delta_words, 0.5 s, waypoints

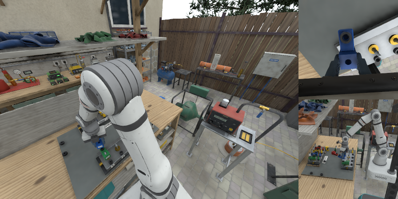R -303 573 341, -1 100 0, 91 1 42, 35. Base. Camera 728, 0 58 81, 100 0 0

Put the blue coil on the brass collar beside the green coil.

R right 84 up 4 away 18 ccw 21 tipright 1 close 10 B500500500
